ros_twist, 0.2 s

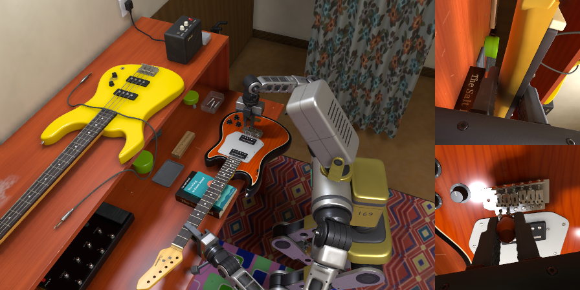R 355 -382 106, 3 6 -100, -97 24 -1, 17. L 518 145 85, 78 -63 -1, -3 -5 100, 22. Base. Camera 263 916 1368, 12 -67 -73, -99 -15 -3

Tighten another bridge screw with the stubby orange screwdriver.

right_twist: {linear: {x: -0.002, y: 0.003, z: 0.004}, angular: {x: 0.04, y: 0.12, z: -2.23}}
right_gripper: {position: 0.010}
left_twist: {linear: {x: 0.000, y: 0.000, z: 0.000}, angular: {x: 0.00, y: 0.00, z: 0.00}}
left_gripper: {position: 0.000}
cmd_vel: {linear: {x: 0.000, y: 0.000}, angular: {z: 0.00}}
